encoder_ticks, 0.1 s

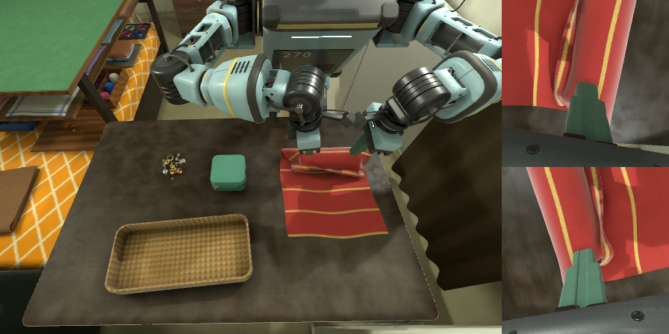R joints 125 27 -79 99 98 -89 -16, 504 -48 101, -7 23 -97, 100 -1 -8, 0. L joints 126 30 -81 100 101 -89 -20, 504 73 100, -10 -21 -97, -100 2 10, 0. Torso joints 255. Base. Camera 887 -181 604, -55 -3 -84, -2 100 -2
3468,2351,1146,3178,3166,1036,1870,0,3479,2389,1130,3186,3194,1033,1820,0,255,0,0,2048

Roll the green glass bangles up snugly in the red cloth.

3453,2360,1153,3247,3121,1094,1923,0,3461,2407,1142,3260,3154,1096,1869,0,255,0,0,2048
